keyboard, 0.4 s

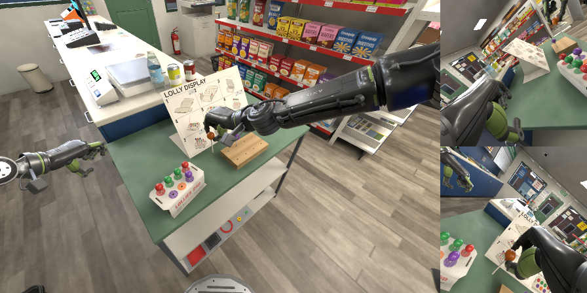R -28 389 432, -27 93 25, -68 -36 63, 10, tips 15 28 124, 15 62 125, 7 45 63, -10 43 56, -22 42 51. L -404 456 365, 18 93 33, -44 37 -82, 28, tips 16 -17 107, 16 -77 108, 6 -44 74, -10 -41 66, -22 -39 59. Base. Camera 1383, 0 72 69, 100 0 0

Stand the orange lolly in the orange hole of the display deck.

R> a71 f2 s74 q5 x10 L> a1
